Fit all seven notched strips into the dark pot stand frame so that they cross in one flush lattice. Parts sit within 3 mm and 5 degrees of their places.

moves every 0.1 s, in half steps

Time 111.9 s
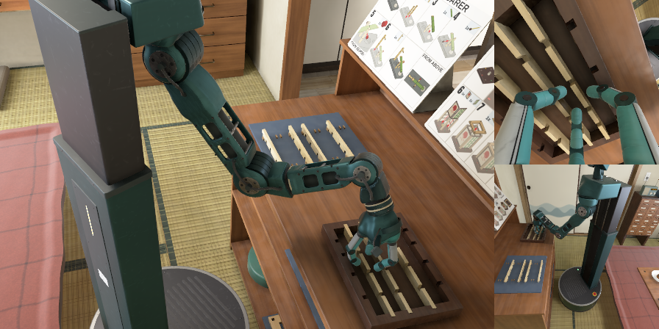C540 R584726440497600497431500573038t500473653i524514652m476514652e515692473

R489460574500484504500t500501500
R483468606500474506500
R480476624502470506500
R476482634502468506500
R472486634502468504500
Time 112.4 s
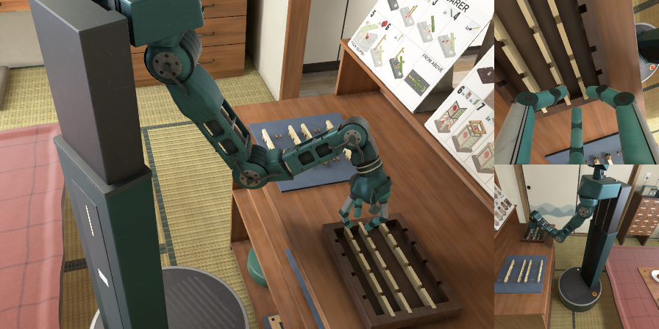C540 R580718467494600496417497556036t500474653i522513652m477513653e513694484

R470490634502466504500
R468494634504466504500
R466498632504466502500
R464500633504466500500
R462500633504464500500
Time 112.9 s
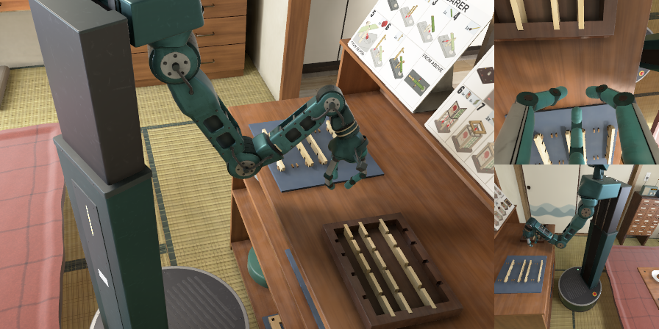C540 R572716501494600496404496529036t500474653i522513652m477513653e506697497

R460502631504464500500
R458506629504464498500
R458508629504464498500
R454512629506464498500
R452516627506466498500
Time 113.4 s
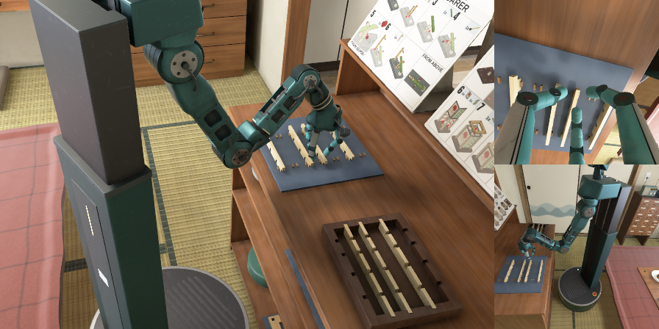C540 R562718532497600496400497499036t500474653i522513652m477513653e500699508

R450520623506466496500
R452522615506466496500
R463524583506476498500
R481522544504488498500
R494514516
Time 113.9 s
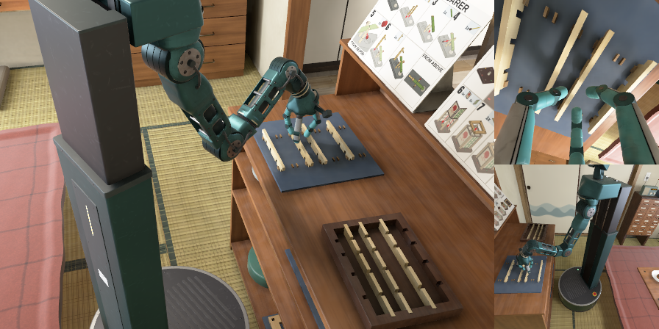C540 R551723559500600500404500473035t500474653i522513652m477513653e494699514

R498504504502498500500
hold
hold
R502514498t500503500i498499500m503499500
R502528496t500505500i496498500m504497500
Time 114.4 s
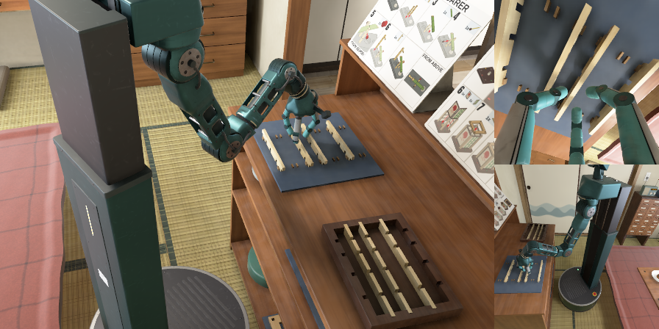C540 R551725560500600501404501472035t500475653i522513652m478513653e493699513

R500530496t500505500
R498522498t500505500i496498500m505497500
R496510500t500505500i496498500m505497500
R496504500t500505500i496498500
Rt500505500i496498500m505497500
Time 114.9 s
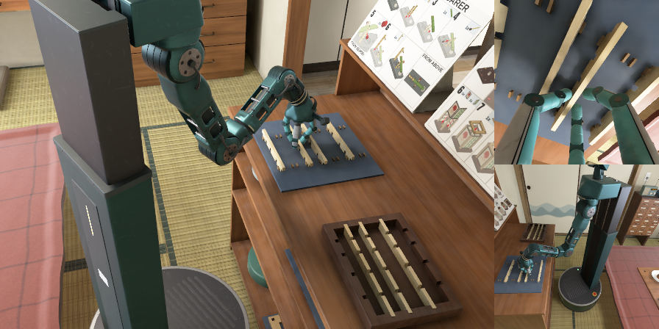C540 R550730559500600501404500472020t500483653i517510652m484509653e491700512

Rt500505500i496498500m505497500
Rt500500499i496498500m505497500
Rt500499499i495497500m506497499
Ri495497500m506496499
Ri495497500m506497499
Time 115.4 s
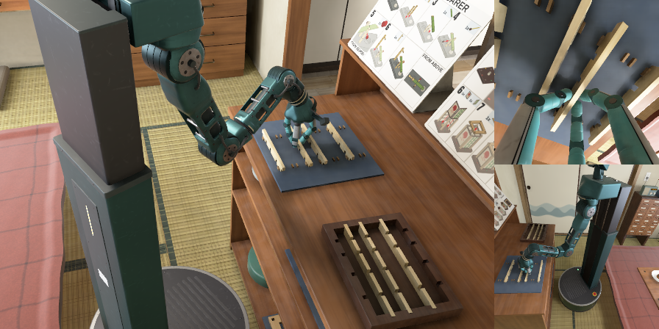C540 R550730559500600501404501472012t500482653i511506653m490506653e491700512

Ri495497500m501499500
Ri494497499m500500499
Rt500505498i494497497m506496497
Rt500514493i484491489m518489488
Rt500523488i475485479m527484480
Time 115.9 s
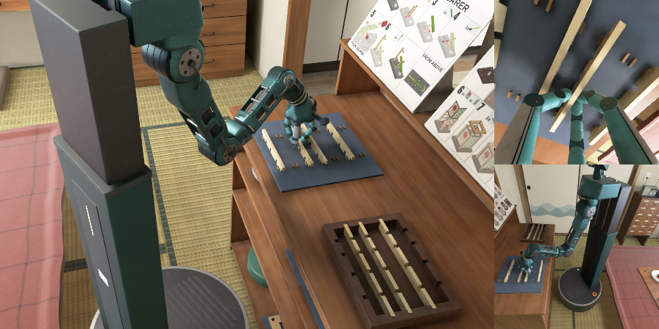C540 R550730559500600501404500472005t500482653i506504652m493504652e491700512

Rt500525486i473484476m529483476
R500496500
R500482500t500524486
R502464498
R510452484498506502500
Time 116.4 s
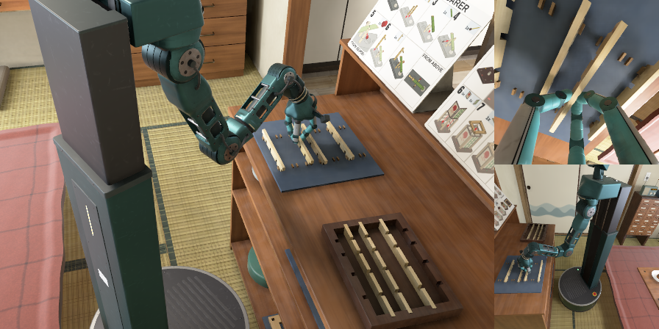C540 R550726559501600501404501472003t500484652i505503651m495503651e492700513

R522450466496514506500
R541458433496530510500
R561470403496542512500
R568478385496548512500
R566482381496548512500
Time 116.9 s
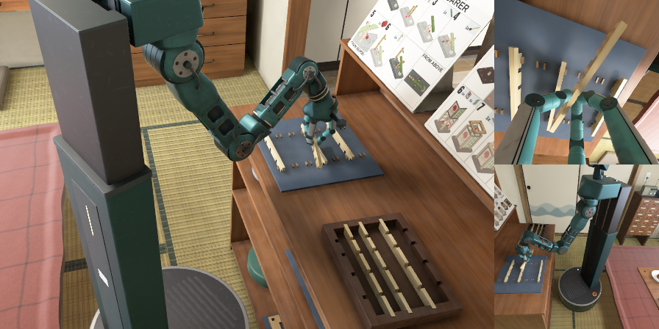C540 R561717541492600499400492499003t500484652i505503651m495503651e503696511

R564486381496548510500
R562488381498548508500
R560492379498548508500
R558496377498548508500
R556498377500548506500
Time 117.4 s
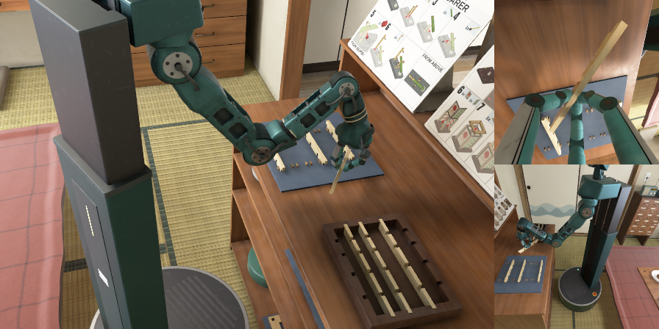C540 R577714509484599504411483541003t500484652i505503651m495503651e517690501

R554498375500548502500
R552500375500548500500
R550502375500546500500
R548506373500546500500
R544508373500546498500
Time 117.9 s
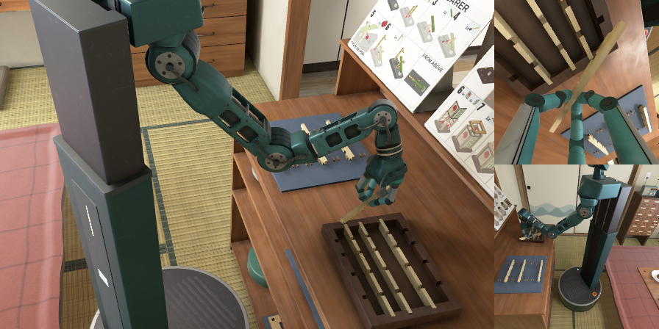C540 R591715477485598512436481575003t500484652i505503651m495503651e528682485

R540510371498546496500
R538512371498546494500
R534516374498544492500
R530518382498542492500
R521520418498530492500
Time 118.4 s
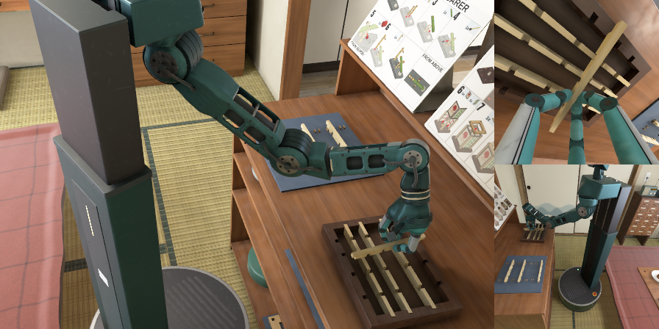C540 R600719444494598516470483594003t500484652i505503651m495503651e535671469

R511520458498514494500
R504516490498504496500
hold
hold
hold
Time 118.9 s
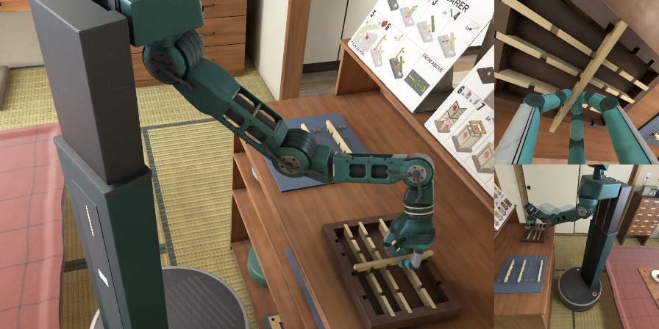C540 R602721439498599516476484596003t500484652i505503651m495503651e536669466

hold
R498504500
R498508500498498500500
R498510500496498498500
R498508502
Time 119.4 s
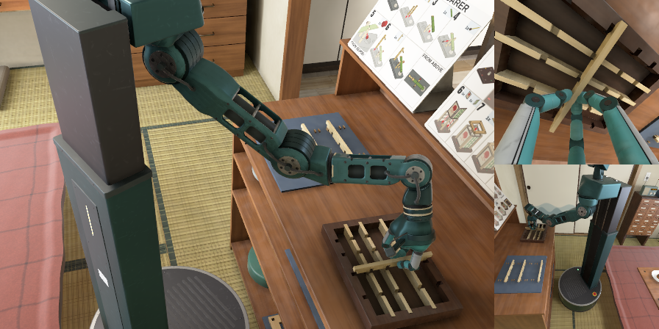C540 R601723438498599515475485596003t500484652i505503651m495503651e535670467

R498506500
R498504498500500502500
R496506498
R500506500500500504500
R500510500498500504500
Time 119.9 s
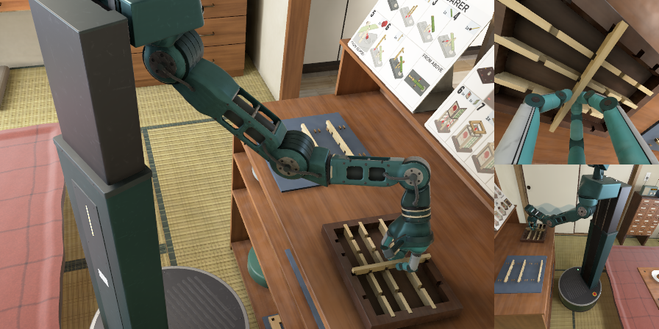C540 R601724438497599514475485596003t500484652i505503651m495503651e535670467

R500510500498500504500
R500510502498500504500
R500510500
R500510498
hold
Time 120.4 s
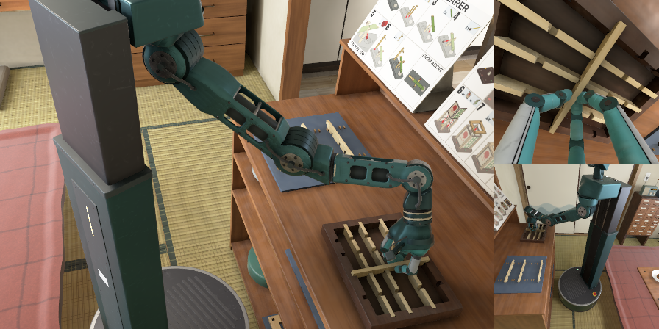C540 R601727438495599513476486596003t500484652i505503651m495503651e537668467

R502502496
R502500494
R502500494498500500500
R500502496494500498500
R500506498488500496500
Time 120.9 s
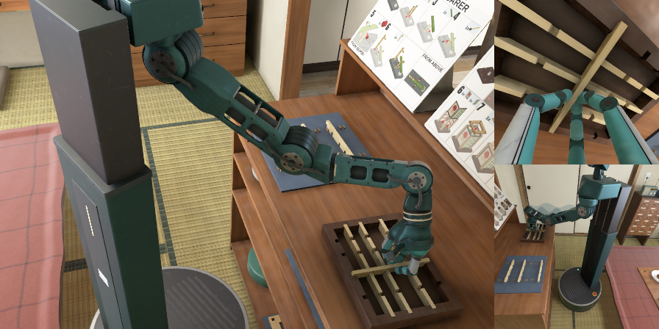C540 R601728438495599512475487596003t500484652i505503651m495503651e537668467

R500510502482500494500
R500512504482500496500
R500514502486500496500
R500510502490500498500
hold
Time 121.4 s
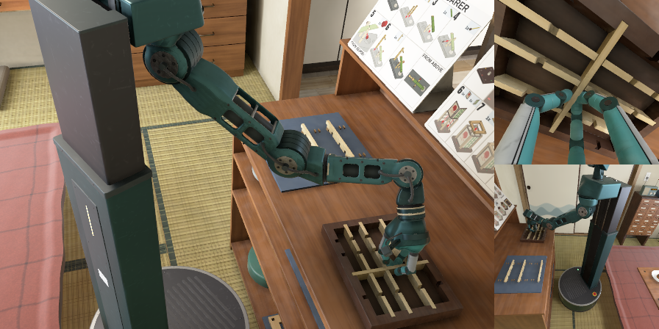C540 R601730438498600499475501597003t500484652i505503651m495503651e534674472

hold
R500502500t500519489i478487482m523487482
R500500500t500508496i491495494m509495494
Rt500499500i501500500m499500500
Rt500499500
R500498500t500499500i501501500m499501500
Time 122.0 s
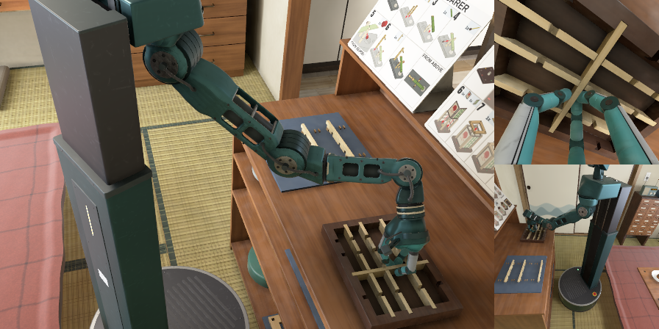C540 R601730439498600498475501597006t500481652i507504652m493504652e534674472

R500496498t500499500i502501500m498501500
R500482498t500496500i505503500m495503500
R500466504t500489500i515509500m485509500
R500458534500490502500i518510500m482510500
R501460568502478506500t500495500i512507500m488507500
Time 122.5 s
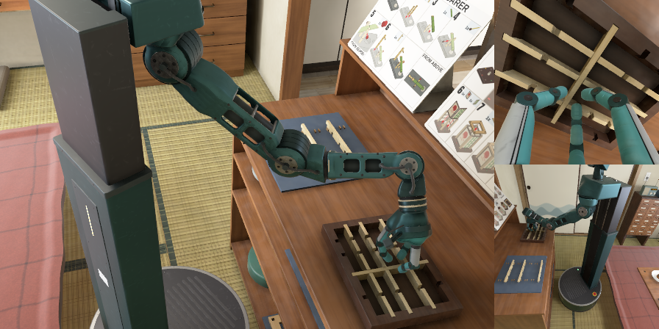C540 R601724441498600498473501596031t500472653i519511652m482511652e534674473

R503470602504468508500t500501500i504503501m496502501
R502476620504460510500t500504500
R498482630504458510500
R496484630504456508500
R494488630504456506500
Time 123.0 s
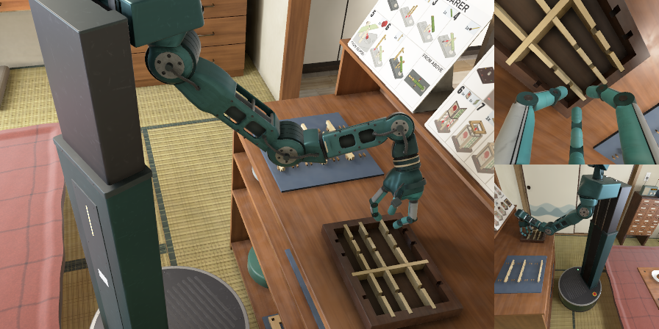C540 R601718471491600499442496582036t500474653i523513653m477513653e533678487

R490492630502456504500
R488494630502456504500
R486496632504454502500
R484498630504454502500
R482500628504454500500
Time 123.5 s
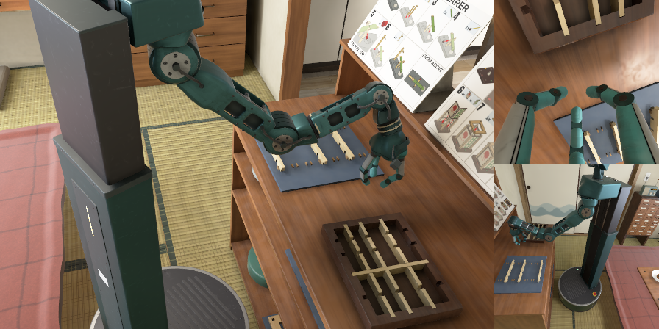C540 R598716505489599496415493552035t500474653i523513653m478513653e529680502

R478502628504454498500
R476504628506454498500
R474506628506454498500
R472508626506454496500
R470514626506454494500
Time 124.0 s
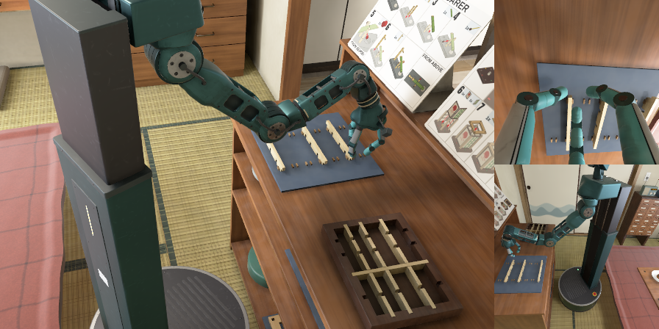C540 R592717538493600496401494512035t500474653i523513653m478513653e523681515

R468518626506454494500
R464520623508454494500
R466520614508456494500
R475522580506470494500
R487520544504484496500
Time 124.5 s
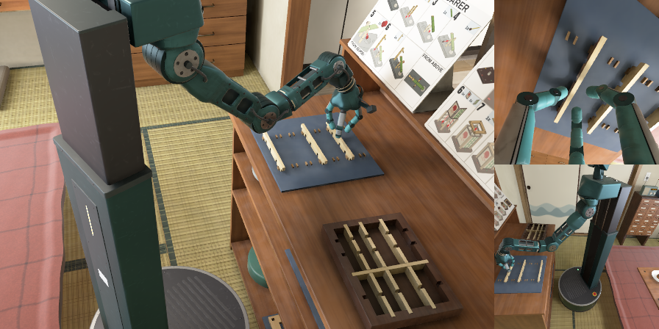C540 R584722567499600499403499475035t500474653i523513653m478513653e516682525

R494514514
R498506504502498500500
R500500500
hold
hold
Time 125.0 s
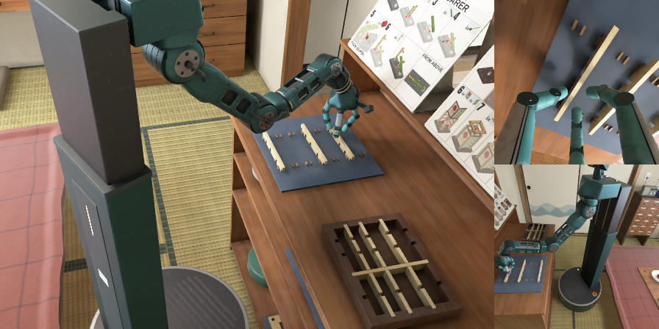C540 R583724569500600500404500472035t500474653i523513653m478513653e516682525

R502498500e502504500
Re504512502
Re504518502
Re504518502
R500500500
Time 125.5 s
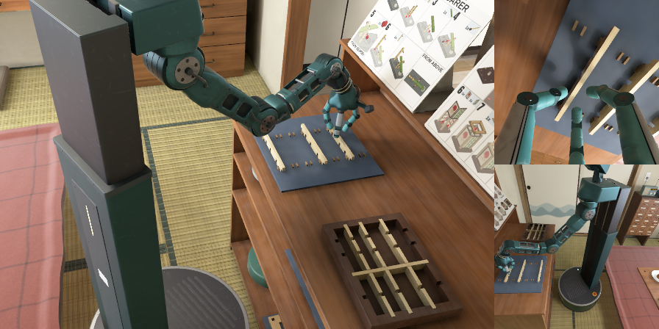C540 R583724569500600500404500472035t500474653i523513653m478513653e516685525

hold
hold
hold
R498504498t500501500i499499500m501499500
R498516498t500505500i495497500m505497500
R498528498t500505500
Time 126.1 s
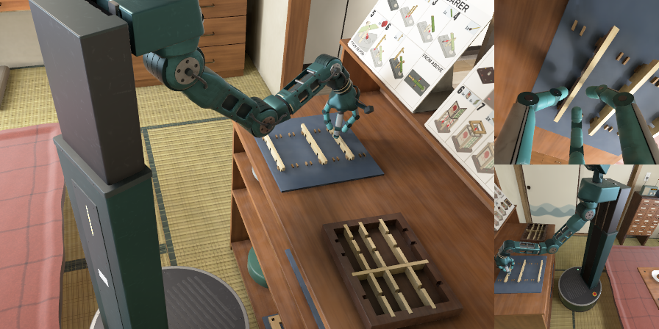C540 R583725569500600500404500472033t500476653i522513653m479512653e516686525

R498528498t500505500i495497500m505497500
R498520498t500505500i495497500m505497500
R496510500t500505500i495497500m505497500
R496504500t500505500i495497500m505497500
Rt500505500i495497500m505497500
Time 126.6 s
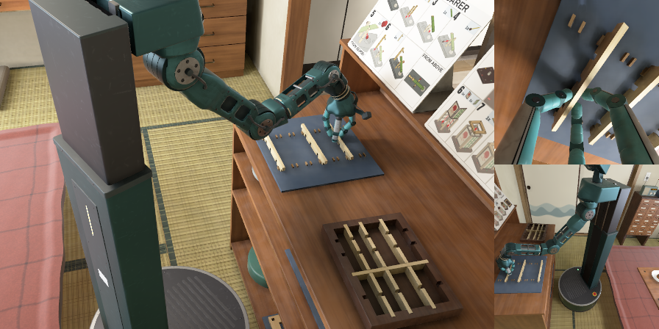C540 R582730569500600500404500472016t500483653i514508653m486508653e515688524

Rt500500499i495497499m506497499
Rt500500499i494497499m506496499
Ri494496499m506496499
Rm506497499
Ri495497499m505497499
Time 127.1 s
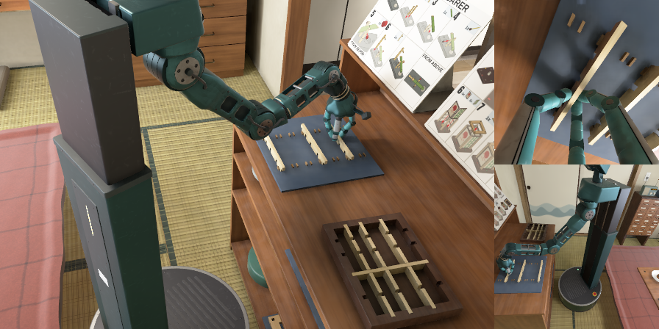C540 R582730569500600500404500472008t500482653i508505653m492505653e515688524

Rt500506497i493496496m507496496
Rt500516492i483490487m518490487
Rt500524487i474485478m527484477
Rt500525485i472484476m528484475
Rt500525486
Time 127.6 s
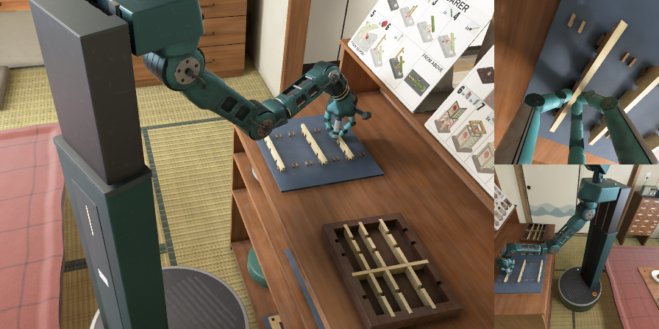C540 R582730569500600500404500472003t500483652i506503651m495503652e515688524

hold
Ri474485477
hold
R498490500
R498474500
R502456490500502500500
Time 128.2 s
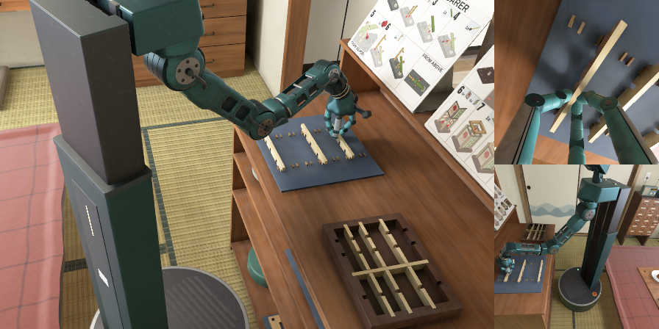C540 R582728569500600500404500472003t500484652i505503651m495503651e515687525

R510446472498510502500
R523452440498520504500
R537466403498534506500
R540478377498542508500
R540480369496546506500
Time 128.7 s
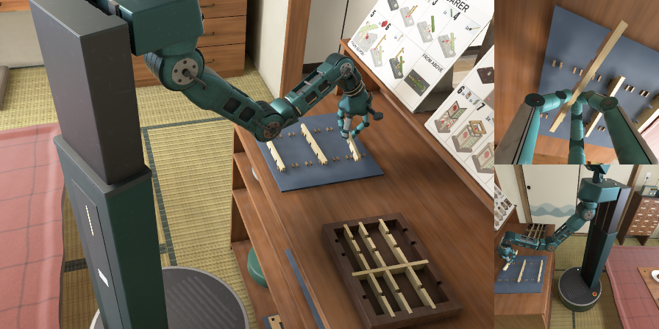C540 R588718551496600500400496494003t500484652i505503651m495503651e521686519

R538482369496544504500
R536486367496544504500
R534490368496544504500
R532494366494544502500
R528496366494544500500
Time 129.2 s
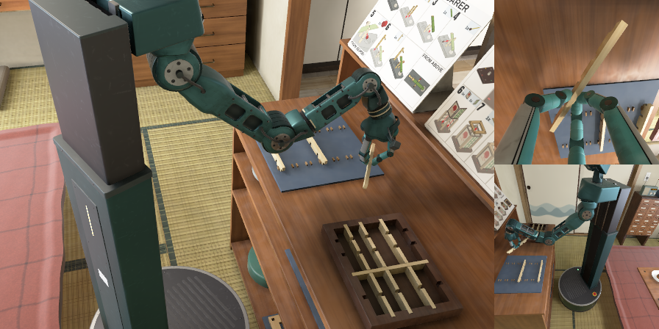C540 R597714516493600499406493533003t500484652i505503651m495503651e528684506

R524498366494544498500
R524498366494544498500
R522500366494542496500
R520500364494542494500
R516502364494542494500
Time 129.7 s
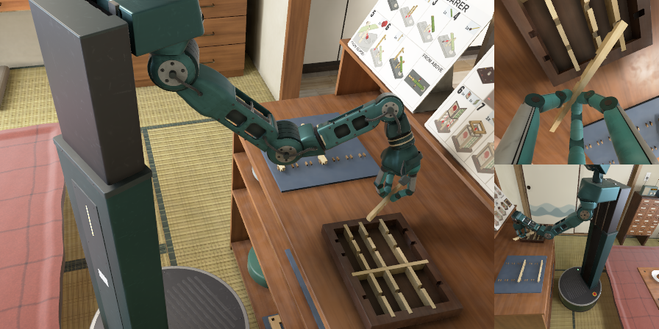C540 R603714481494600498426497567003t500484652i505503651m495503651e533682491

R512504366494542494500
R510506364494542492500
R508510364492540490500
R504514364492540490500
R500516366492540488500
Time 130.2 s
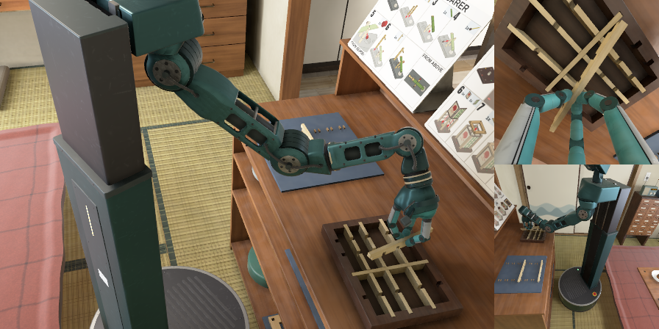C540 R606716449499600494452504588003t500484652i505503651m495503651e535677476

R498518370492538486500
R497518394492530488500
R497522436494518492500
R500518474
hold
